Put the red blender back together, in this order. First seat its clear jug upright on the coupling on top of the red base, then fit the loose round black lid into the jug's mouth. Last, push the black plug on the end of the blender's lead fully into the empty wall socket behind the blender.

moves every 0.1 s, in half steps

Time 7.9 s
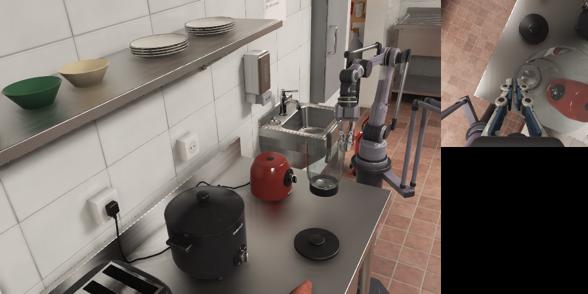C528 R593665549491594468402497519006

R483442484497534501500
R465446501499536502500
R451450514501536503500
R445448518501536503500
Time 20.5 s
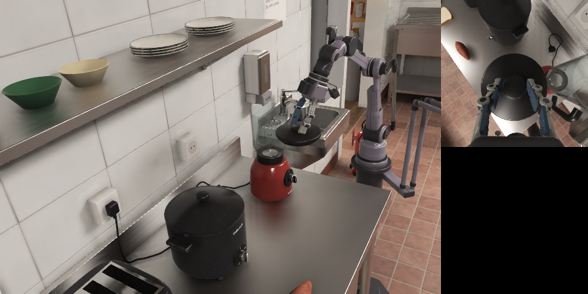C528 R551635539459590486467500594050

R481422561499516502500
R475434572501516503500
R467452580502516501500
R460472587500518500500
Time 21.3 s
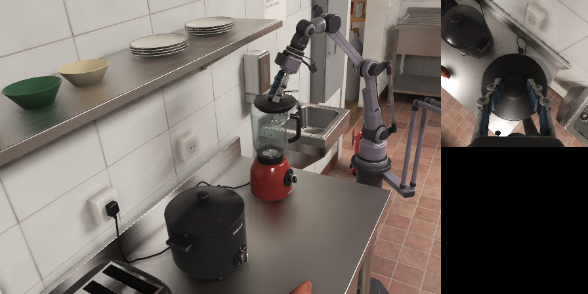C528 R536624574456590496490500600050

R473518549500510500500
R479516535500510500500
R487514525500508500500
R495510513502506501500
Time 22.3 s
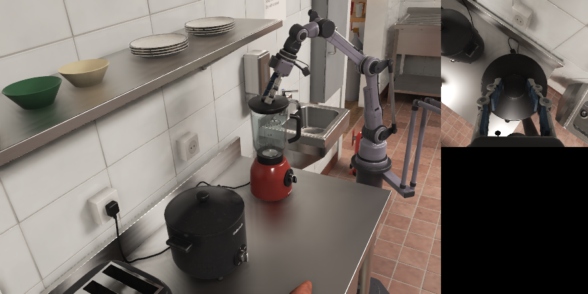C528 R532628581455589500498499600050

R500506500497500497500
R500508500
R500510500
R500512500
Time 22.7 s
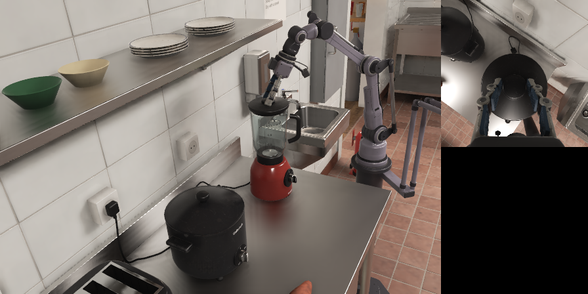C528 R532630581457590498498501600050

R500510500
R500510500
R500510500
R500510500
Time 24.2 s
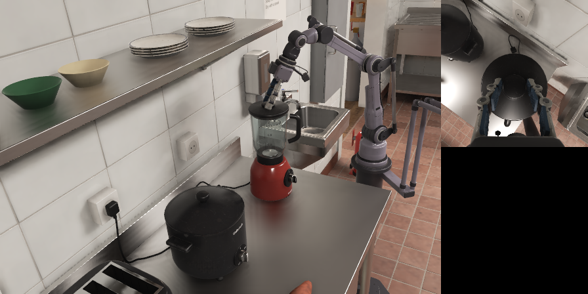C528 R532633581456590499498500600050

R501500498500500500509
hold
hold
hold
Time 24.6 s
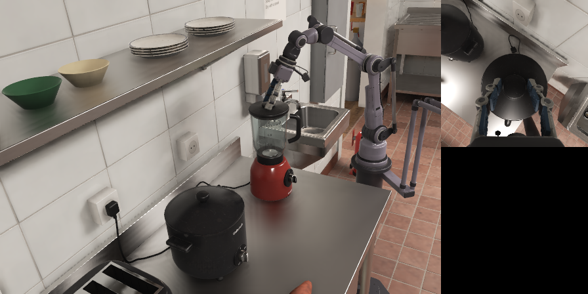C528 R532633581456590499498500600059

hold
R502496501
R504480502
R505468509499500502500
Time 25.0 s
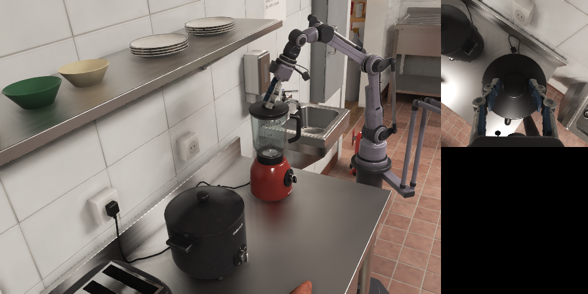C528 R532631581456590499498500600059

R502468531499500508500
R496476557498500516500
R486486581497502523500
R477498592496502524500
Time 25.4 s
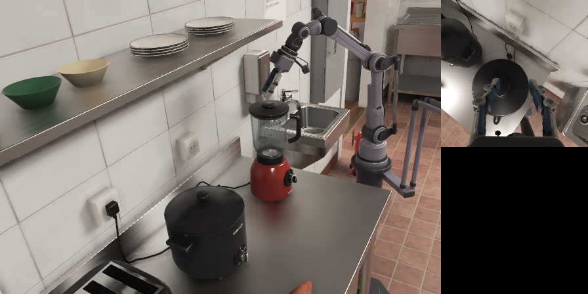C528 R531626593447585497498502600059

R467514595497502523500
R458530586496502516500
R448548567494498504500
R442564547493494495500
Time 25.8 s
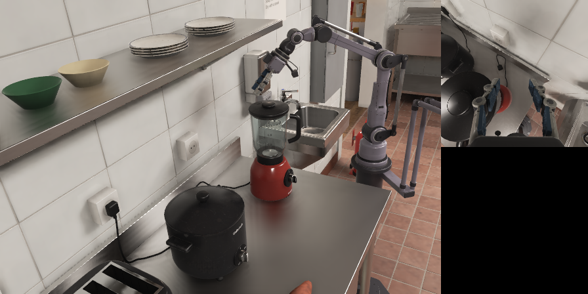C528 R522632611438578494498506600059

R437576528493492486500
R437582511493490480500
R439584496492488477500
R440584488492488477500
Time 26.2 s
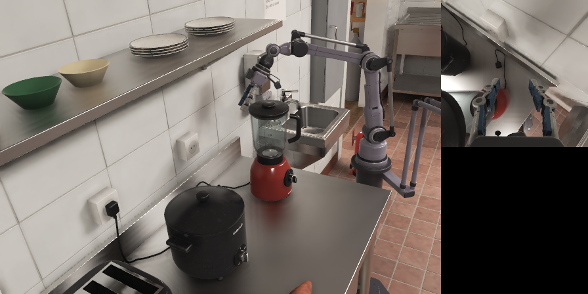C528 R508650614449585485491512599059

R443584481492486477500
R446584473494486478500
R450584469496486479500
R453584461495484481500
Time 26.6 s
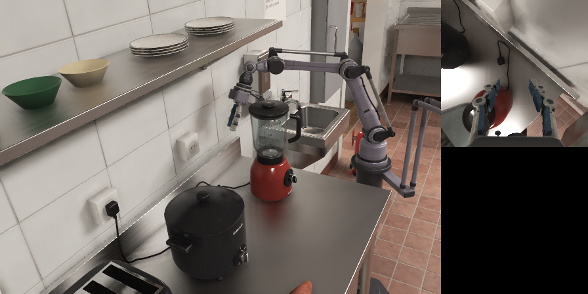C528 R496669609466591476483519597059

R457582458494484482500
R458582455497484486500
R460584449498482488500
R466580447498482490500
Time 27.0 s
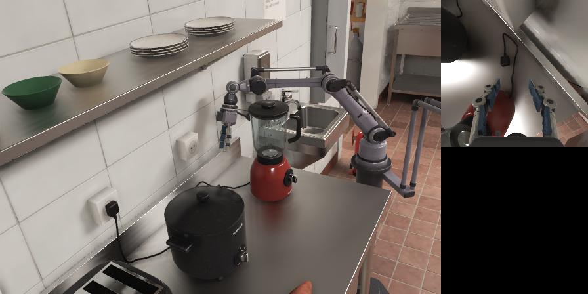C528 R487687598480593470473524593059

R468580446499482493500
R472576447500482496500
R479566452500484496500
R485554463499488497500
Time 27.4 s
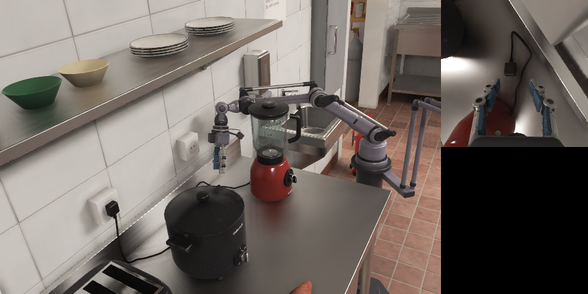C528 R481704587489594467462527589059

R490540472499490497500
R494530482
R497516492500498500500
R499506497500498500500
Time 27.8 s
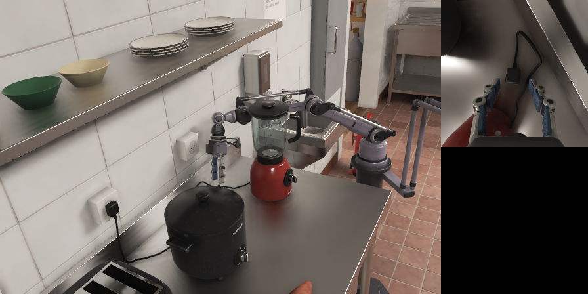C528 R479711583492594466458527587059

hold
hold
R500514494500500500489
R499528487
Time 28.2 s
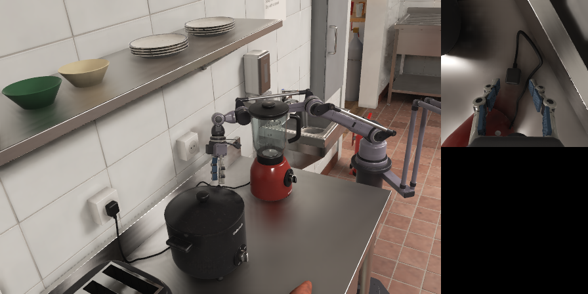C528 R479711583492594466458527586059

R497532486
R498528490
R499522493
R499516493
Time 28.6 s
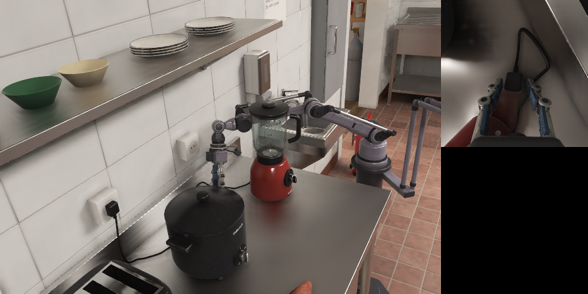C528 R479718580492594466458527586048

R499508497
hold
hold
R500500500500500500460
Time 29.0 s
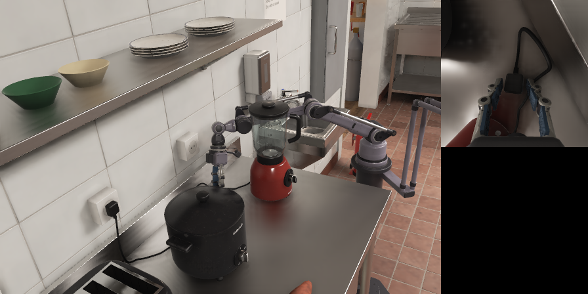C528 R478719579492594466458527586048

R500500500500500500460
R500500500500500500460
R501504498500500500490
R501506498500500500490
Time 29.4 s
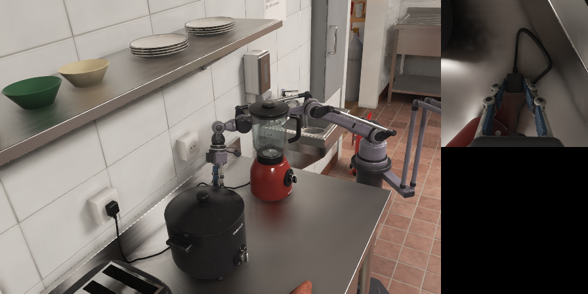C528 R478719579492594466458527586036

R501506498500500500490
R501506498498500499490
hold
hold
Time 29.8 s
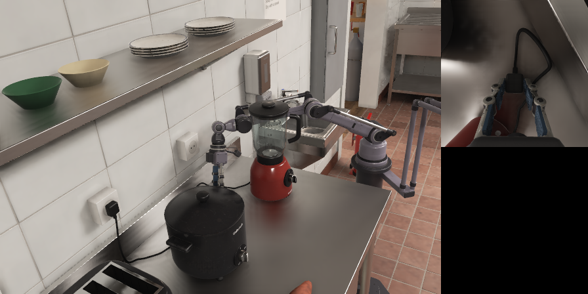C528 R478719579492594466458528586036

hold
hold
R504498500490504498500
R510492502480508496500
R513492505473510497500
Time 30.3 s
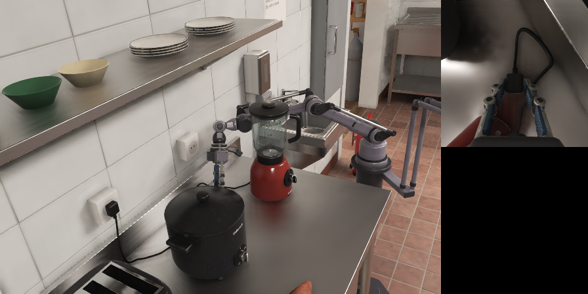C528 R480718580492590457462537585035

R514494503469510496500
R516498504467512495500
R517502505467512495500
R517504505466512494500
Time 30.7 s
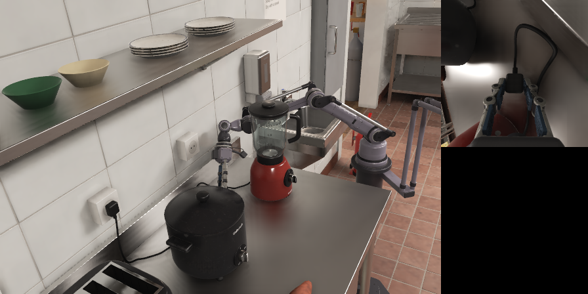C528 R483718581489577437471558576035

R516506504466512494500
R516508504467512495500
R516510504470512494500
R512508503476510496500
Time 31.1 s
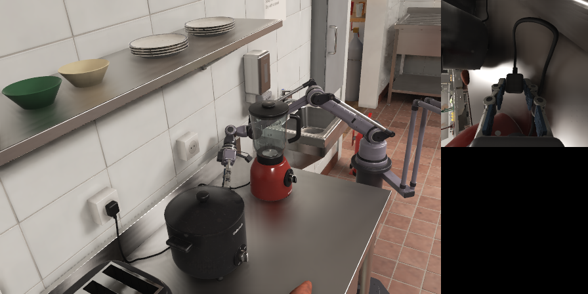C528 R487720582485560422480576562035

R508508501484506498500
R506506500490502498500
hold
hold
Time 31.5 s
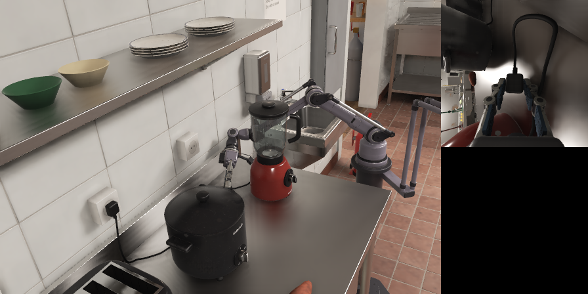C528 R488720582484555418482580557035

hold
R501494509500500500514
R503486519
R505476526503502499500
R506474526504506495500
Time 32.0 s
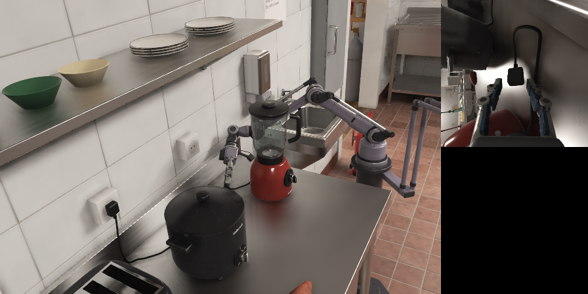C528 R488717585484556418482580558050

R502482520507512488500
R497490512509516482500
R496494505511520479500
R495496502514522477500
